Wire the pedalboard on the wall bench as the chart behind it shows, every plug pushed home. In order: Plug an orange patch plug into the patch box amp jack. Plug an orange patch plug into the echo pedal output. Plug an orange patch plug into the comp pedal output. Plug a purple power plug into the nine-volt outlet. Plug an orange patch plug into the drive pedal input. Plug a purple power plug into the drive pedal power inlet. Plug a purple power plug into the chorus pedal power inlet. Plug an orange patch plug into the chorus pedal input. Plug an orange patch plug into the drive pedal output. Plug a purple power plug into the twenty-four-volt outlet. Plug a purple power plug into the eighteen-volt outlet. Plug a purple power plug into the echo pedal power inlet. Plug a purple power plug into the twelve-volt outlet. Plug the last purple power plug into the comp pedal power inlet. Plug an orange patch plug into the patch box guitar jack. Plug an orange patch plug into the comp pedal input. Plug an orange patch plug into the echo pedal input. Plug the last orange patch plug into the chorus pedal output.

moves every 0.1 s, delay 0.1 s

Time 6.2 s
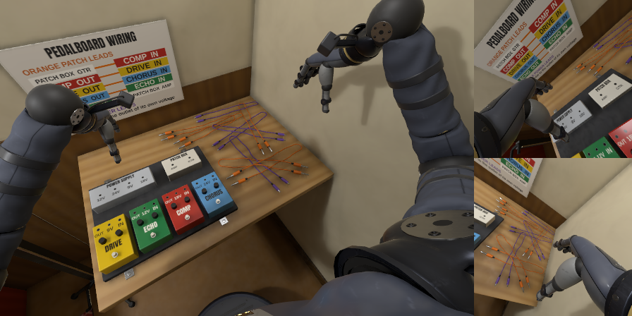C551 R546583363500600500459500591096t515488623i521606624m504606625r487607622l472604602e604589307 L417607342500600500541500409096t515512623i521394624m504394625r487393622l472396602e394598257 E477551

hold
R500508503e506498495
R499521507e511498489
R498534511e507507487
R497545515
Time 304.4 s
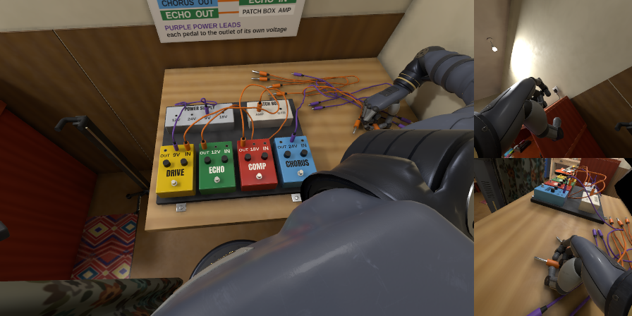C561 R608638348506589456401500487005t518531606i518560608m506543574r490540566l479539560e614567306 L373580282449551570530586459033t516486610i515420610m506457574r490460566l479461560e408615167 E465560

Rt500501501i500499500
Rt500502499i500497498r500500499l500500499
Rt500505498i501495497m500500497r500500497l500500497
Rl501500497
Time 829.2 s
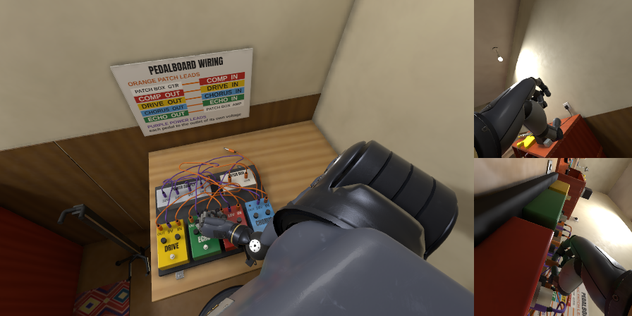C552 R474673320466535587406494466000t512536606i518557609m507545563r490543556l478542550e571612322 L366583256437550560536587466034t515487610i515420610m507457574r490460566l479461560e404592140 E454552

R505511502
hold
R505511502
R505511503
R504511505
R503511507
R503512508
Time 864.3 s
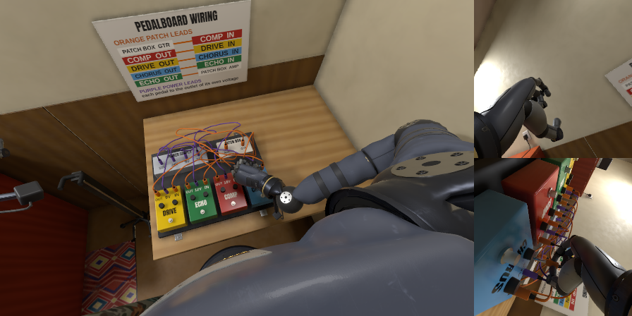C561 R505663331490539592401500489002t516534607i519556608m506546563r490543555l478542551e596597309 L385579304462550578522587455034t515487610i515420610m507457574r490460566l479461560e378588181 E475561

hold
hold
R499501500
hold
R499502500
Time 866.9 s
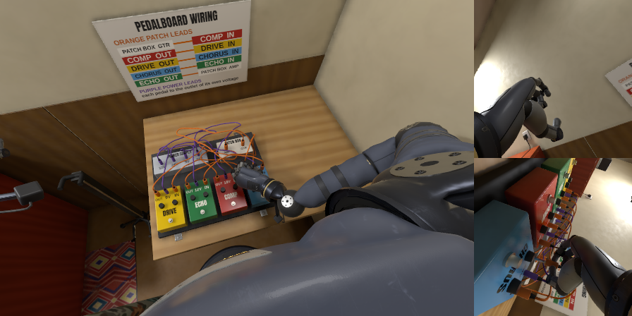C561 R505663328490539592401500489002t517534607i518556609m506546562r490543555l477542551e597597308 L385579304462550578522587455034t515487610i515420610m507457574r490460566l479461560e378588180 E475561

R500504499
R500504499
Rt502512494i502488493m500499501l501500500
Rt503515493i503486492
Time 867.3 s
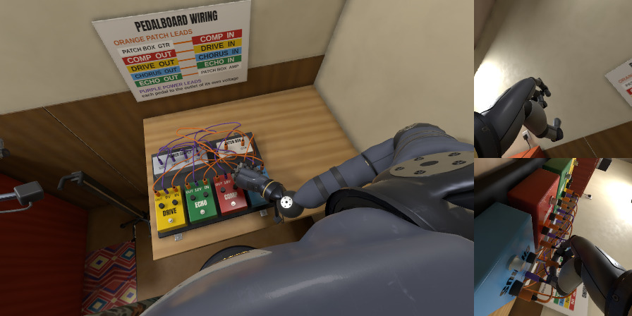C561 R505664328490539592401500489002t516534607i518556609m506546562r490543555l477542551e597598308 L385579304462550578522587455034t515487610i515420610m507457574r490460566l479461560e378588181 E475561

R500501501t503514493i501487492
Rt502515492
Rt503514493
Rt503513494i502488493
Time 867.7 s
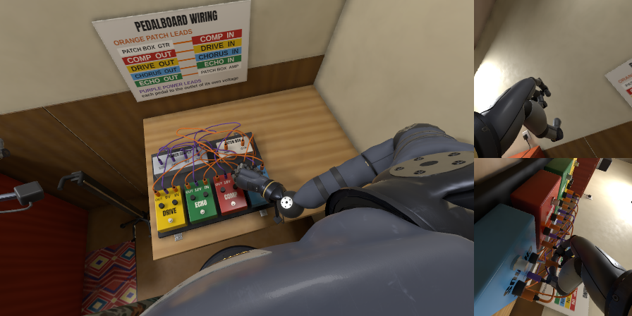C561 R505665328490539592401500489002t516534607i519556609m507545563r490543555l478542551e597598307 L385579304463550578522586455034t515487610i515420610m507457574r490460566l479461560e378588180 E475561

Rt503515492i503487491
Rt503518490i503484489
R501501501t503514493i502487492m500501499
R502502501
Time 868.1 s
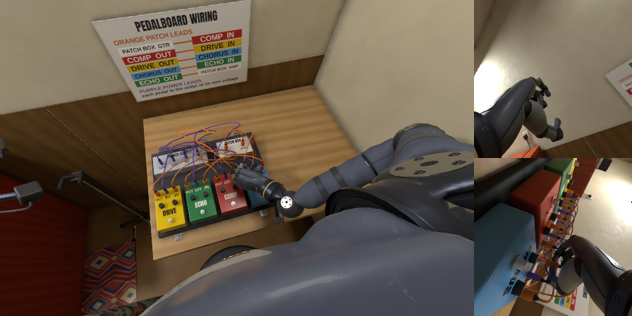C561 R505664328490539592401500489002t516534607i518556609m507545563r490543555l478542551e596598308 L385579304462550578522587455034t515487610i515420610m507457574r490460566l479461560e378588181 E475561

R503502501t503511494i502489494e499498502
R503502501
R503502501m500500501
R503502500
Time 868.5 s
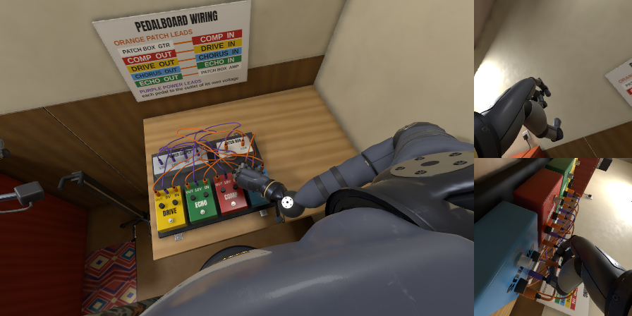C561 R506665329490539592401500489002t517534607i518556609m506546562r490543555l478542551e596598308 L385579304463550578522587455034t515487610i515420610m507457574r490460566l479461560e379588180 E475561

R503502500
hold
hold
R501501501t502514493i503487492
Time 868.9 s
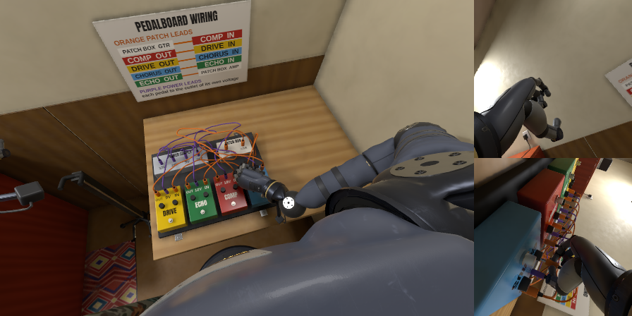C561 R507666329490539592401500489002t517534607i518556609m506546563r490543555l478542551e597598308 L385579304463550578522587455034t515487610i515420610m507457574r490460566l479461560e379588180 E475561

Rt502516492i503486491
Rt502518490i504484489
R501502501t502520488i504481487
R502504502t503522486i505480485
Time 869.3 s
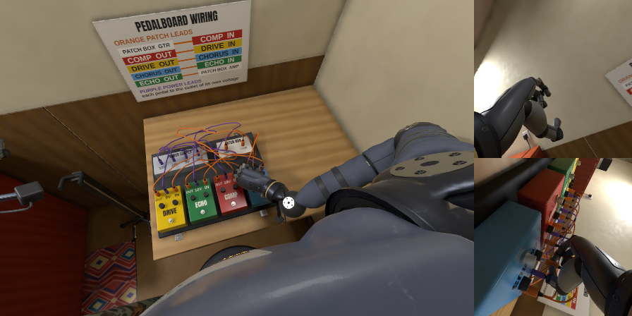C561 R507666329490539592401500489002t518534607i518556609m506546563r490543555l478542551e597598308 L385579304463550578522587455034t515487610i515420610m507457574r490460566l479461560e379588180 E475561

R503506502
R503507501t503521487
R503509501
R503510501
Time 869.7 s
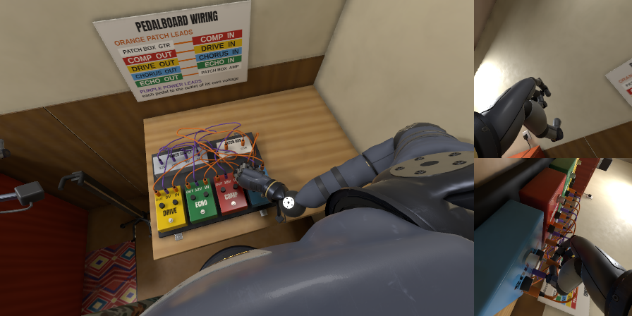C561 R507667329490539592401499489001t517535606i518557609m506546563r490543555l478542551e597598308 L385579304463550578522587455034t515487610i515420610m507457574r490460566l479461560e379588181 E475561

R504510501
R504509502
R504510502
R504511502
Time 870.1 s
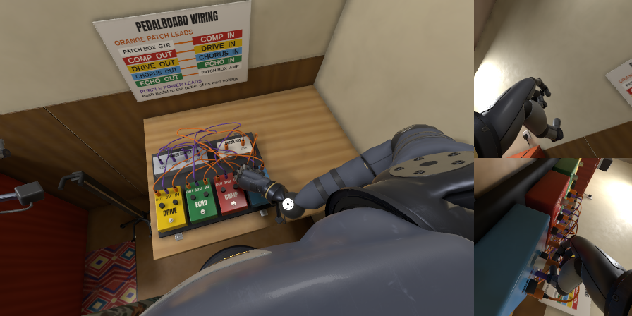C561 R507669329490538592401499489001t516535606i518557608m506546563r490543555l478542551e596599308 L385579304463550578522587455034t515487610i515420610m507457574r490460566l479461560e379589181 E475561

R504513503
R504515503
R504516503
R504518503
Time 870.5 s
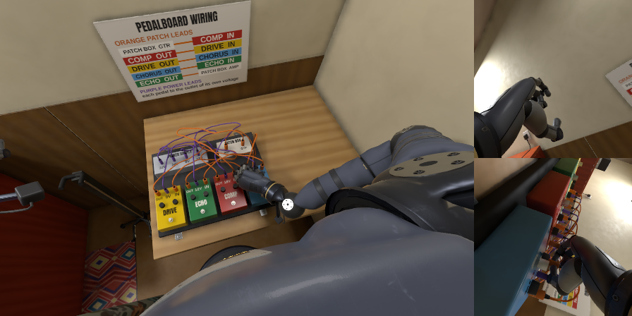C560 R507669330489538592401497489001t516535606i518557608m506546563r490543555l478542551e596600308 L385579304463550578522587455034t515487610i515420610m507457574r490460566l479461560e379589182 E475561

R504519503
hold
hold
hold
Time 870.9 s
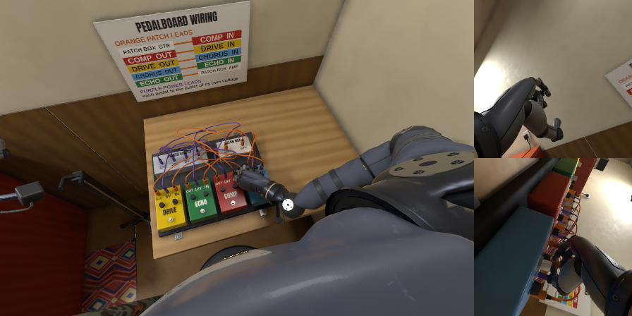C560 R507670330488538592401496489001t515536605i518557609m506546563r490543555l478542551e596600309 L385579304462550578522587455034t515487610i515420610m507457574r490460566l479461560e378589182 E475561

R504517503
R505517502
hold
R505516501
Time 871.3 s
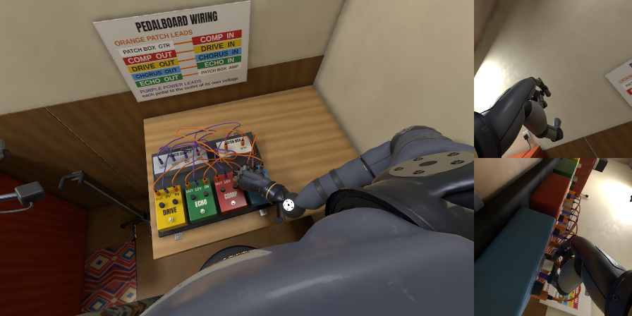C560 R507670330487538591401496488001t515536606i518557609m506546563r490543555l478542551e596600308 L385579304462550578522587455034t515487610i515420610m507457574r490460566l479461560e378589182 E475561

hold
hold
R505512503
R504512505
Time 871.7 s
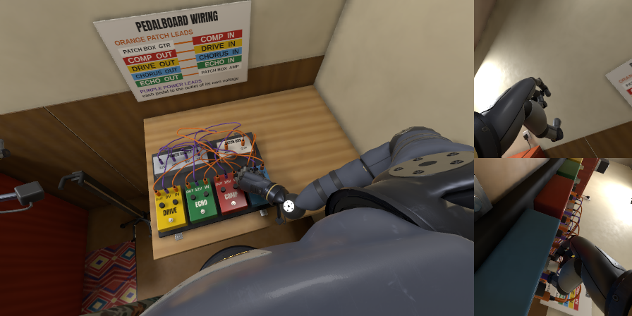C560 R508671329487538592401497488000t515536606i518558609m506546563r490543555l478542551e596600307 L385579304463550578522587455034t515487610i515420610m507457574r490460566l479461560e379588181 E475561

R504512506
R504512508
hold
hold
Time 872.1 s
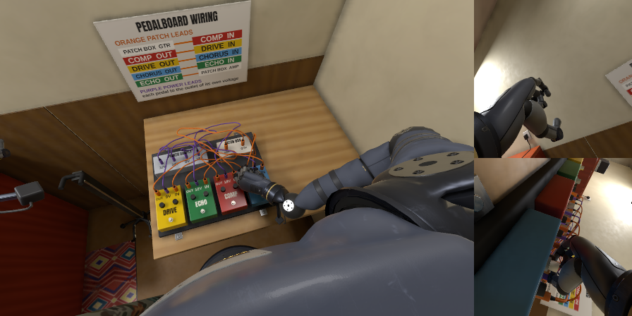C560 R507672329487538591401497487000t515536606i518558609m506546563r490543555l478542551e596600308 L385579304462550578522587455034t515487610i515420610m507457574r490460566l479461560e379589182 E475561

R504512506
R504512505
hold
hold
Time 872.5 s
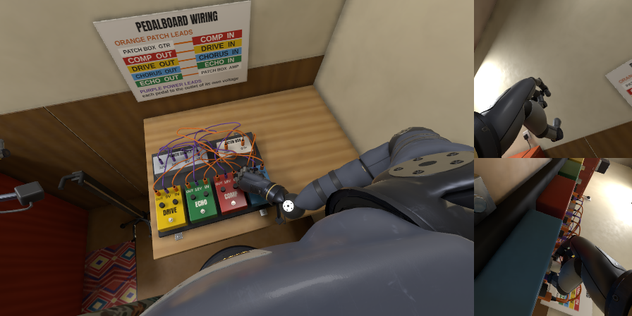C560 R507672329487538591401497487000t515536606i518558609m506546563r490543555l478542551e596600308 L385579304463550578522587455034t515487610i515420610m507457574r490460566l479461560e379588181 E475561

hold
R503503504t503510494i503488493
R503497504t500501500i500499500
R503497504t499498500i499501500
Rt498497500i498501499
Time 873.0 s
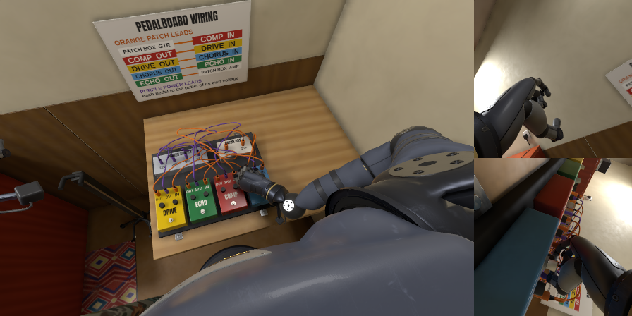C561 R508671328488539591401498488001t517536606i521559610m506546563r490543555l478542551e597599307 L385579304463550578522587455034t515487610i515420610m507457574r490460566l479461560e379588181 E475561

Rt499495501i499502499
R500498503t500492501i499507498m500499503r500499502l500499501
R501497496t500482500i498515497m500499506r500498506l501497503
R501493488t497474505i496523499r500498504l500499504e501500500
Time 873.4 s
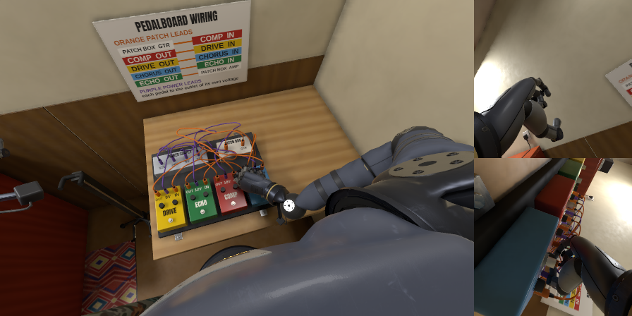C561 R509671328490539591401500489010t515530606i518565609m506545564r490543556l478541551e597599306 L385579304462550578522587455034t515487610i515420610m507457574r490460566l479461560e378588181 E475561

R500487483496501500500t498480503i495522499m500500506r500499507l501498504
R499480483491501499500t500493501i496517500m500499505r500499505l501499506
R500476487487500498500t501502499i499500501m500499505r500499505
R500474493484500498500t501504500i500493502r500500502l500500503
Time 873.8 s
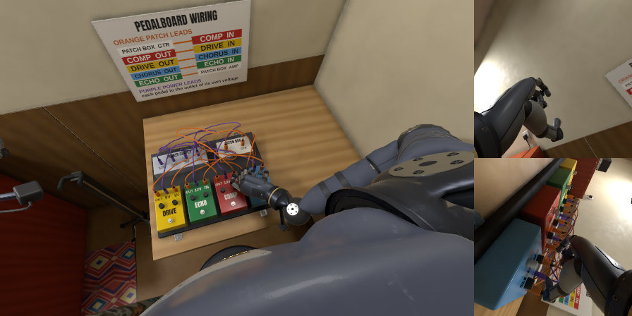C561 R509665322491545589401500490042t514509610i515588608m506544571r490541563l479539556e599597306 L385579304462550578522586455034t515487610i515420610m507457574r490460566l479461560e378588180 E475561

R500475497483500499500i501492502r500500501
R500477498483501499500r500500501
R499478499483501498500i500498500
R499478499484500498500i500499500
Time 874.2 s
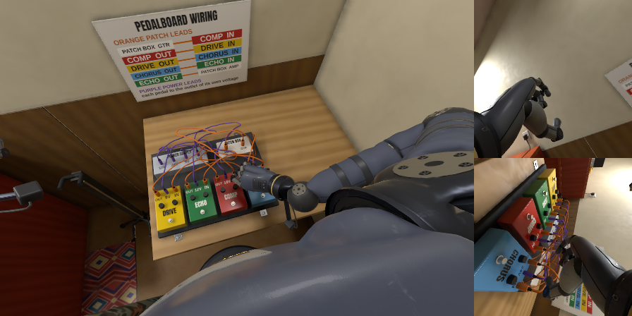C561 R509655319493566575400500490035t515513609i515581610m506543574r490540566l478539559e604586309 L385579304462550578522587455034t515487610i515420610m507457574r490460566l479461560e378588180 E475561

R499478499484500498500
R500479499483501498500
R500480500483501498500
R500481500483500499500
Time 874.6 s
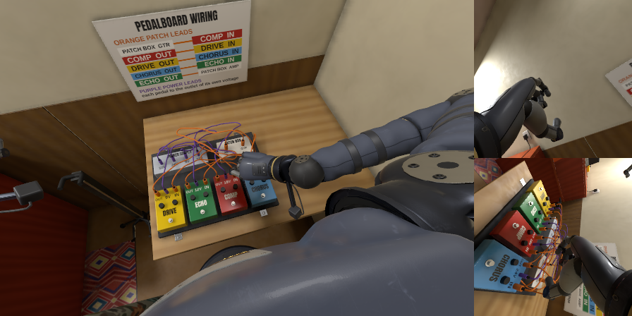C561 R509645318496584554400501491034t515513610i515580610m506543574r490540566l478539559e608573312 L385579304462550578522587455034t515487610i515420610m507457574r490460566l479461560e378588180 E475561

R500484500486500499500
R500488499490500499500
R500494499
hold
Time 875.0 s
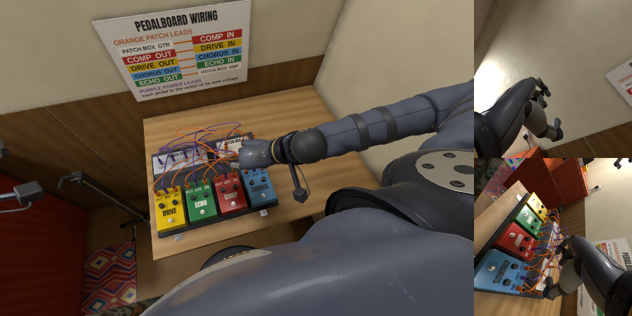C561 R509640317497592539400501491034t515513610i515580610m506543574r490540566l478539559e609568312 L385579304462550578522587455034t515487610i515420610m507457574r490460566l479461560e378588180 E475561

hold
hold
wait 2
R500501500e497497503
Re497497503
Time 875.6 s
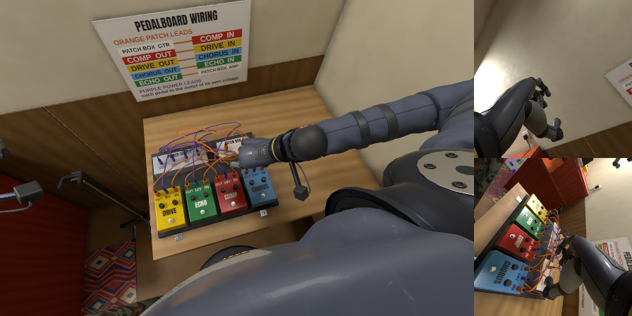C561 R509639317498592538400501491034t515513610i515580610m506543574r490540566l478539559e609568312 L385579304463550578522586455034t515487610i515420610m507457574r490460566l479461560e378588180 E475561

hold
R500500499499500500500
hold
R500500500
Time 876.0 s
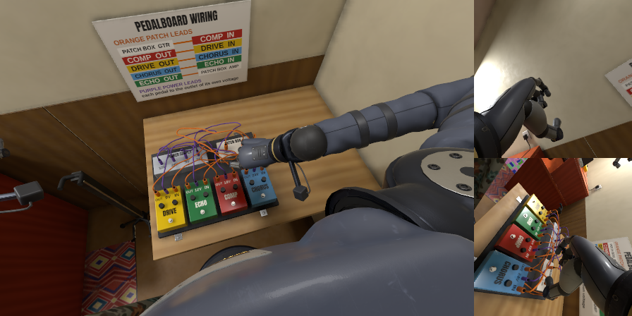C561 R509640317498593538400501491034t515513610i515580610m506543574r490540566l478539559e608567313 L385579304463550578522586455034t515487610i515420610m507457574r490460566l479461560e378588180 E475561

R498499502500501501500
R494498504501501502500
R491496506501502503500e497507501
R488495508501502504500e496511500
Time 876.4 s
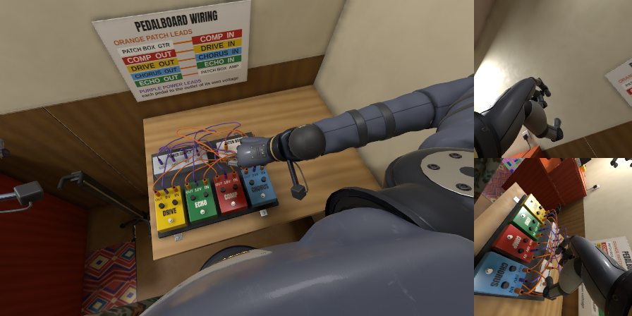C561 R507639318496592538400499492034t515513610i515580610m506543574r490540566l478539559e608568314 L385579304462550578522586455034t515487610i515420610m507457574r490460566l479461560e378588180 E475561

R485493510501503505500e495511502
R482491513502504507500e493513502
R479489515502506509500e493516501
R478486517501507510500e493518500
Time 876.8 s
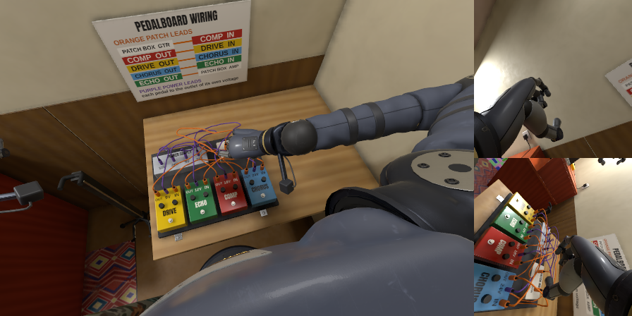C561 R498635324489591541401489499034t515513610i515580610m506543574r490540566l478539559e605574314 L385579304462550578522587455034t515487610i515420610m507457574r490460566l479461560e378588180 E475561

R478484519501508511500e493520499
R479483521501509512500e492522497
R481482523500511513500e493524494
R485481526499513513500e493526491
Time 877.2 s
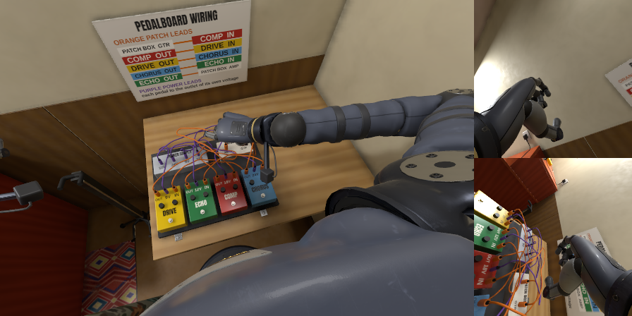C561 R489627333479588543405472512034t515513610i515580610m506543574r490540566l478539559e602584313 L385579304463550578522587455034t515487610i515420610m507457574r490460566l479461560e378588180 E475561

R490481528499514513500e494526489
R496483531499515514500e495526486
R502484532498516514500e496526483
R508486533497517513500e497525482
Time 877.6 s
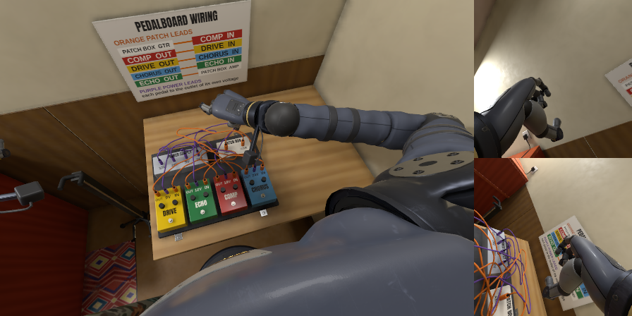C561 R486620347472584545418454534034t515513610i515580610m506543574r490540566l478539559e600595307 L385579304463550578522586455034t515487610i515420610m507457574r490460566l479461560e379588180 E475561

R515489533497518512500e497524480
R521493532497518511500e498522478
R526495530498517510500e499520478
R528498528498517509500e500518478
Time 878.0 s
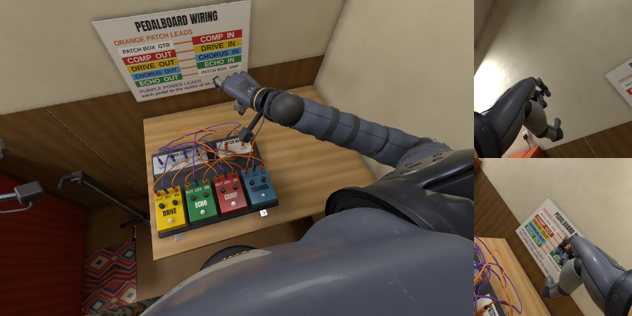C561 R493616359470582548436445553034t515513610i515580610m506543574r490540566l478539559e599602301 L385579304463550578522586455034t515487610i515420610m507457574r490460566l479461560e379588180 E475561

R529500524497516508500e499515480
R529502520498514506500e500512481
R527503516498512504500e500510483
R523502512499510504500e499508487
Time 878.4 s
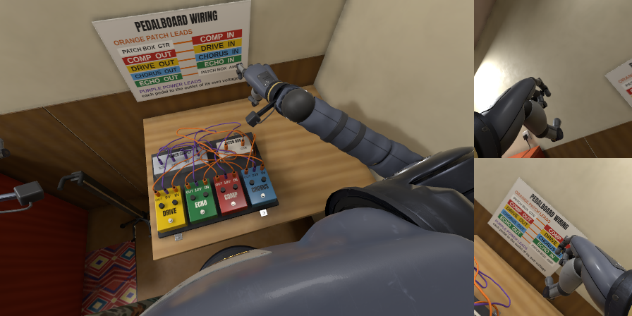C561 R507616370473581552457442569034t515513610i515580610m506543574r490540566l478539559e599609290 L385579304463550578522586455034t515487610i515420610m507457574r490460566l479461560e378588180 E475561

R518502509499508503500e500506490
R511502506499505501500e499504494
R505501502
R501500500
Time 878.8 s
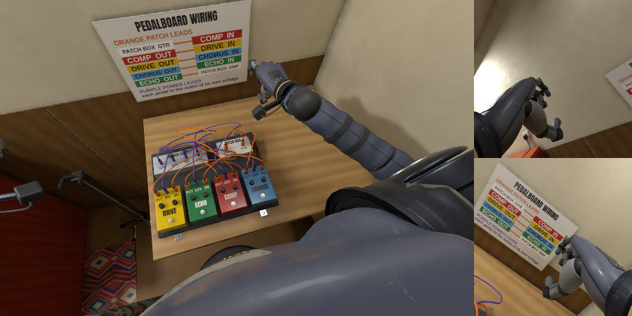C561 R512617373474581553465441573034t515513610i515580610m506543574r490540566l478539559e599611288 L385579304462550578522587455034t515487610i515420610m507457574r490460566l479461560e378588180 E475561

hold
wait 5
R500499500
hold
hold
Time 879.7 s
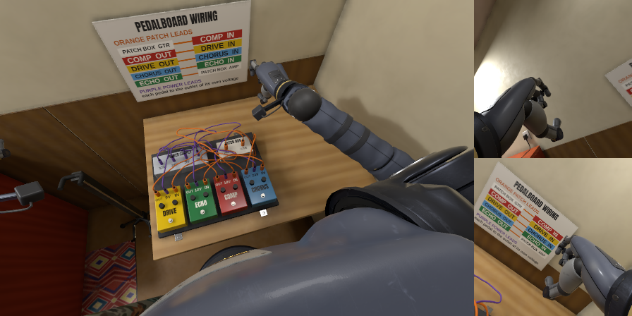C561 R512617373475581553465442573034t515513610i515580610m506543574r490540566l478539559e600610288 L385579304463550578522586455034t515487610i515420610m507457574r490460566l479461560e379588180 E475561

R500498499501500501500
R500490497503500502500
R501480495506500503500
R502469493510500504500
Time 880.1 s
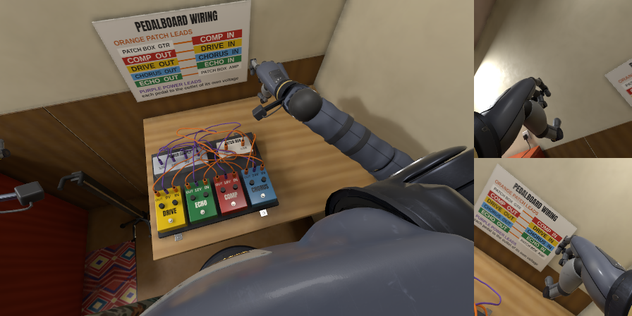C561 R512615373473580554465440572034t515513610i515580610m506543574r490540566l478539559e600611287 L385579304463550578522586455034t515487610i515420610m507457574r490460566l479461560e379588180 E475561

R501463491512500505500
R501460490512500506500
R502461490512500506500
R502461491512501506500e497505495
